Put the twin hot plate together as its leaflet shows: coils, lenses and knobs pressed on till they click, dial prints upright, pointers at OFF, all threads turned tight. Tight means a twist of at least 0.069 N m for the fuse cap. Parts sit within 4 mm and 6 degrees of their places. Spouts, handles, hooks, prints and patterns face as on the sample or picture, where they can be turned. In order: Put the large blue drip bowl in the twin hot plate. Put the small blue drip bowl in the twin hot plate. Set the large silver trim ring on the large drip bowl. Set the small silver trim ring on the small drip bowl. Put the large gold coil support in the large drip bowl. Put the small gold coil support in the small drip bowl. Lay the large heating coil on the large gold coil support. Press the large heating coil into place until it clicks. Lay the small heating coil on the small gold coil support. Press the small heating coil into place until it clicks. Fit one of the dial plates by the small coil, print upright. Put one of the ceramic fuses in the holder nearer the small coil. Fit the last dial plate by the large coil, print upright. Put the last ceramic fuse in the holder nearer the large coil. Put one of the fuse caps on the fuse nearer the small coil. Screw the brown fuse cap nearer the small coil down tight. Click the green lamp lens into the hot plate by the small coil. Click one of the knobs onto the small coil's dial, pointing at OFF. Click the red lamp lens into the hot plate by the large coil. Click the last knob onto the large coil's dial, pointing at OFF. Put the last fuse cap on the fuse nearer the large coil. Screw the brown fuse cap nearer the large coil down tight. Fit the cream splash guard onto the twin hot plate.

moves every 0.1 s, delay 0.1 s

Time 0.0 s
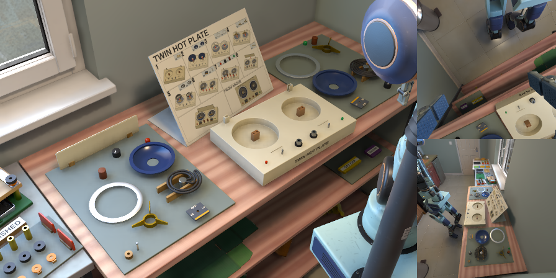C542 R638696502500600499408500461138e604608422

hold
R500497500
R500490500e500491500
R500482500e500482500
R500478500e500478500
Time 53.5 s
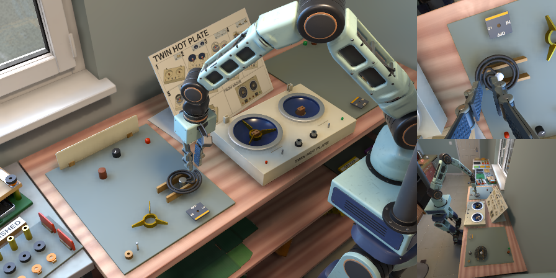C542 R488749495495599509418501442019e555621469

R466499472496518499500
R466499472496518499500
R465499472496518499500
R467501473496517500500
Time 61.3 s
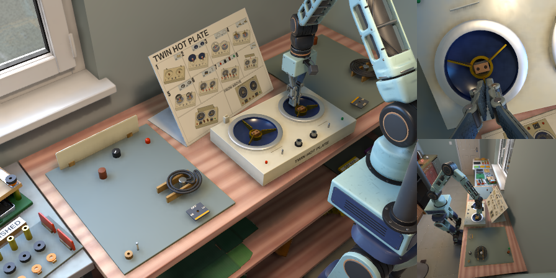C542 R571758578500600498420499439002e586622523

hold
R500500500500500500517
hold
hold
hold
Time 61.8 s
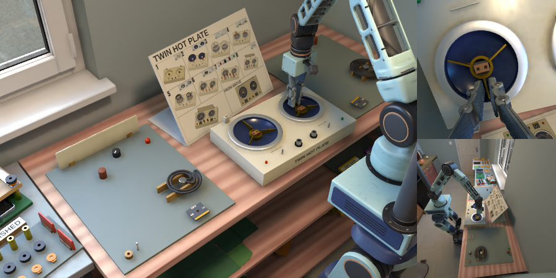C542 R572758578500600498420499439018e586622523

hold
R500494500
R500487500
R500484500
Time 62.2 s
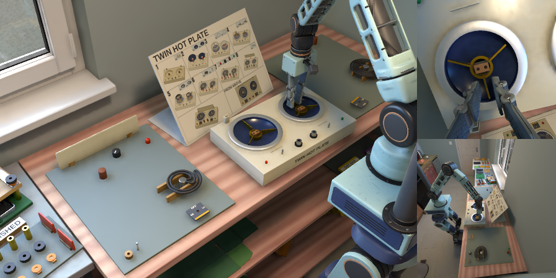C542 R572758578500600498420499439023e587621522

R500486500
R500491500
hold
hold
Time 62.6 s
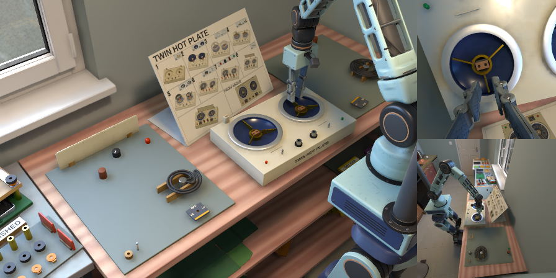C542 R571751578500600498420499439023e588619519

hold
R507500506500499500540
R516499513500497500540
R528499523500495501540
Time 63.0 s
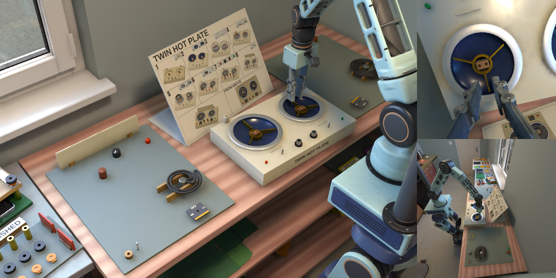C542 R572751579500600498421499439025e588619520

R537499530500494501540
R541498535500493500540
R542498535500493500540
R542498535501493500540e517513520
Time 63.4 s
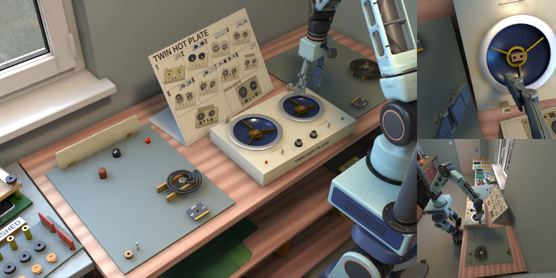C542 R587750591500600498426498432075e596622527

R543499535501492499540
R542499535501492499528
R541499535501493500500
R543498536501493500500
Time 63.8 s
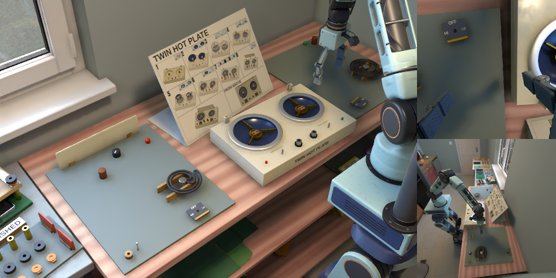C542 R605750606500600498435499424132e605628536

R542498535501492500500
R542498535501492500500
R541498535501493500500
R542499535501493500500
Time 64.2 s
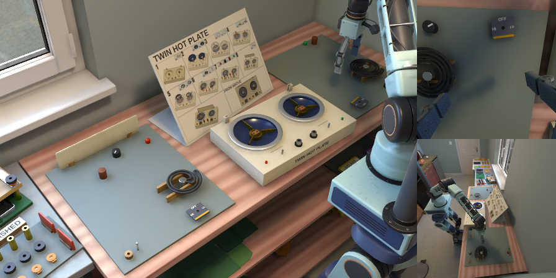C542 R623749621500600498444498417132e616638544

R542499535501493500500
R538502533501493499500
R533505529501494499500
R521510520
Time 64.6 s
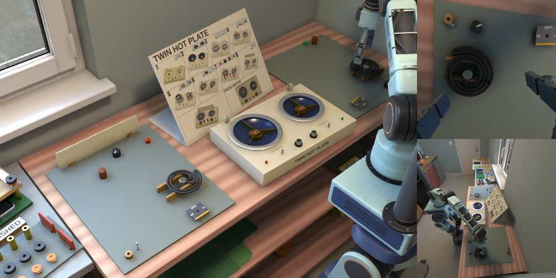C542 R641749636500600498453498412132e627657553

R510515509502499500500
R501513503
hold
hold
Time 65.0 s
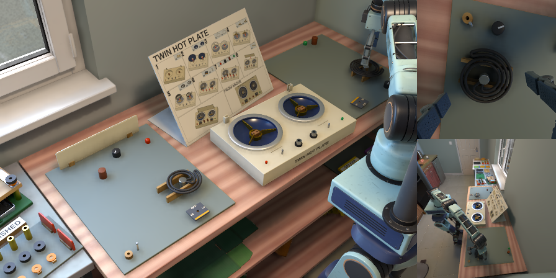C542 R647754640500600499456499410132e631669556

R500499501500500500500
hold
hold
R500508500
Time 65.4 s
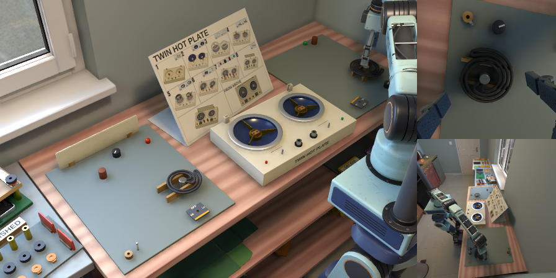C542 R647755641500600499456499410132e631670556

R500516500
R500523500
R500525500
R500521500
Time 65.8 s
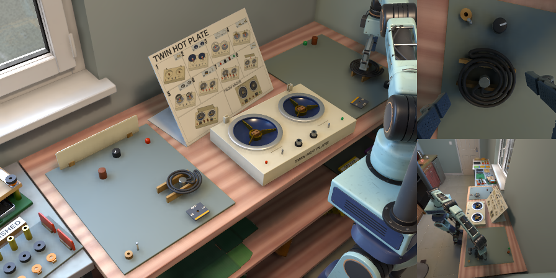C542 R647761641500600499456499410132e632673556

R500514500
R500506500
hold
hold
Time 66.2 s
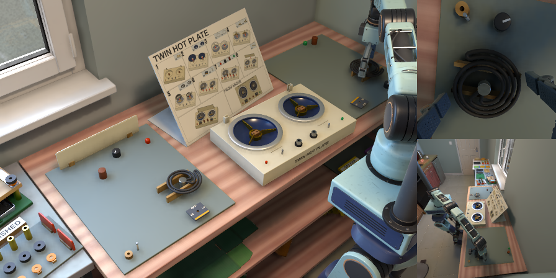C542 R647767640500600499456499410132e632676557

hold
R500500500500501500460
R500500500500501500460
R500500500500500500460
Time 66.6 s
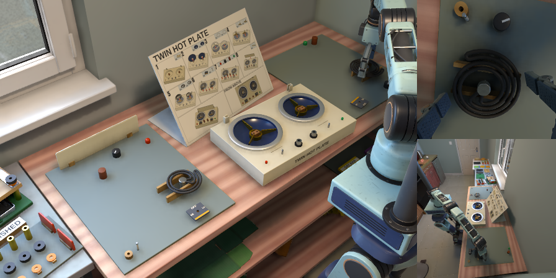C542 R647767640500600499455499410127e632676557

R500500500500499500460
R500501500500500500490
R500501500500500500490
R500500500500500500490
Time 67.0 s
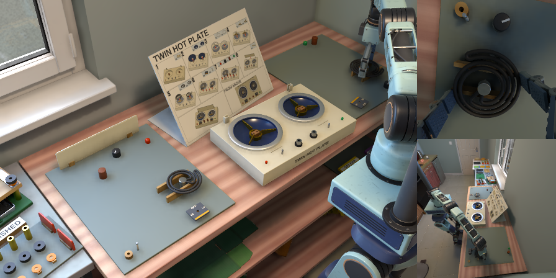C542 R647767640500600499456499410115e632676557

R500494500
R498486499500501500500
R488479491500504500500
R477479480500509500500
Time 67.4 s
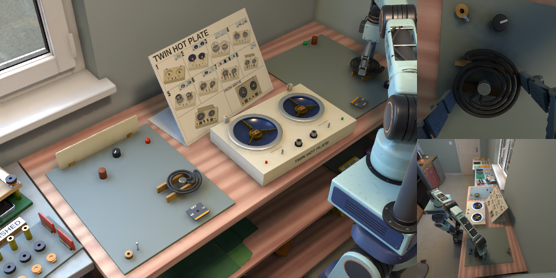C542 R646763640500600499455499411115e631673556

R466484471500513500500
R461490464500515500500
R460494461499515500500
R459494461498516500500e469464480
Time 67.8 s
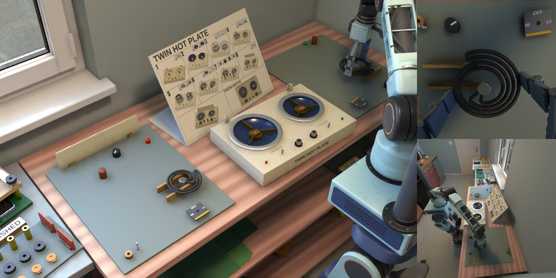C542 R631757627500600501438501421115e622649550

R459494462498516500500e468470480
R458494462499516500500
R459494462499516500500
R460494463499515500500
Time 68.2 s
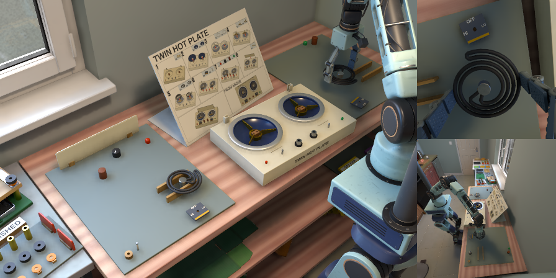C542 R613755611501600501421501439115e608634541

R459494463499515501500
R458494462499516500500
R459494463499516500500
R459494464499515500500
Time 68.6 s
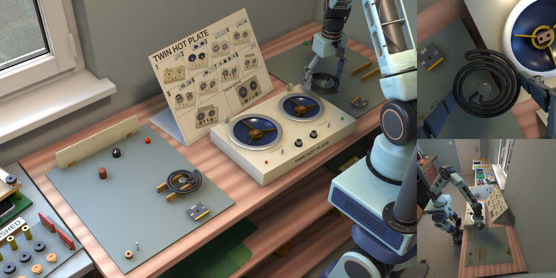C542 R596752595501600500409501459115e597624530

R459494462499516500500
R459494463499516500500
R459494463499516501500
R458494463499516501500
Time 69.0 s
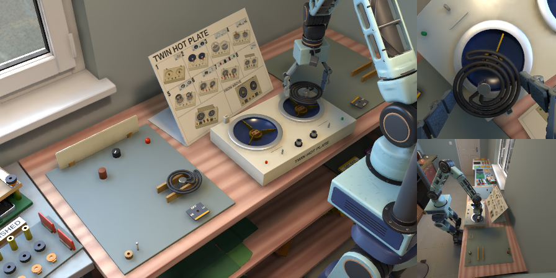C542 R578749579501600500402501482115e588618518

R459494463500516500500
R459494463500515500500
R459494463500515500500e481495471
R459494463499516500500e482497471
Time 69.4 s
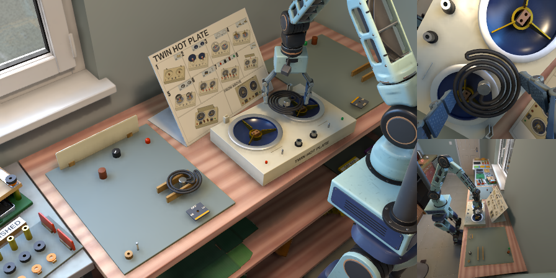C542 R560747563501600500400501506115e580614506

R458494463499516500500
R460495464500516500500
R463500467500514501500
R470505472500512501500
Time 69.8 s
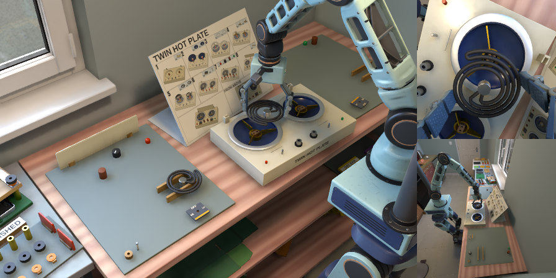C542 R542745548501600500404501529115e573613494

R482511484499507500500
R494514495
R500510501
R501503501500500501500
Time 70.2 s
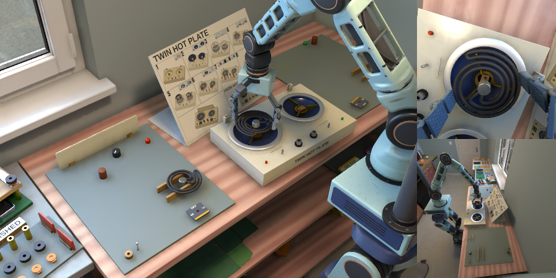C542 R536750542502600499407502537115e567615490

hold
hold
R500504500
R501508500500499500500
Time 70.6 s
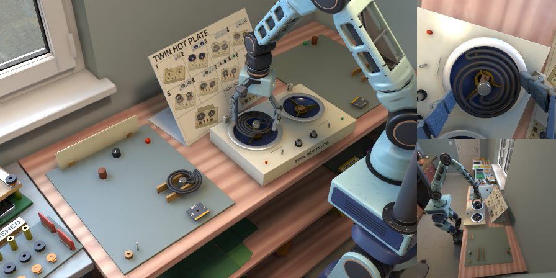C542 R536750542501600500407501538115e567615491

R501509500
R500508500
R500508500
R500508500
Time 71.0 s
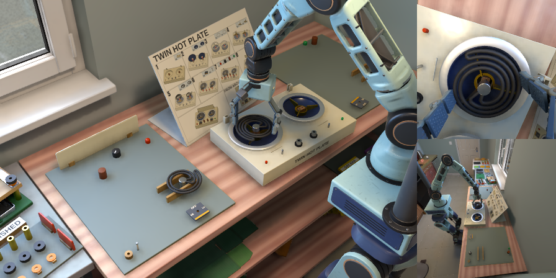C542 R536754542501600499407501537115e566617493

R500505500
hold
hold
hold
R500500500500500500510
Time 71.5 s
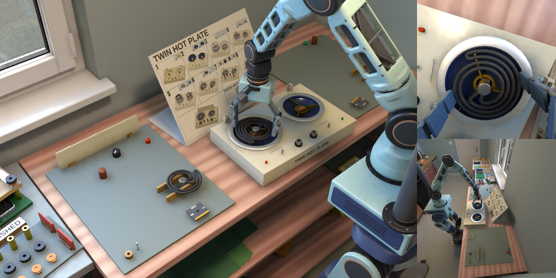C542 R536756542501600500407501537115e565618494

hold
hold
hold
hold
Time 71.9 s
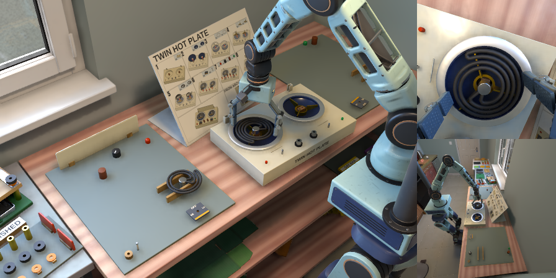C542 R536756542501600500407501537125e565618494

hold
R501497500
R502492500
R502487499
R502486499
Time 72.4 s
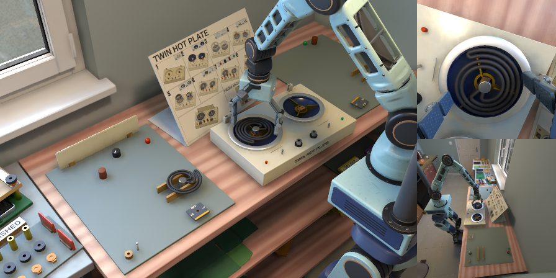C542 R536754542501600500407501537125e566617493

R502490499
hold
hold
R500500500
hold
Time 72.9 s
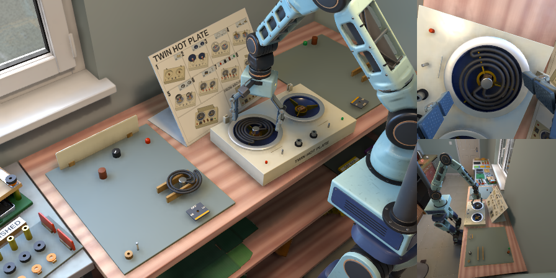C542 R537751541501600500407501537125e568615491

R500500500500500500460
R500500500500500500460
R500500500500500500460
R500500500500500500460
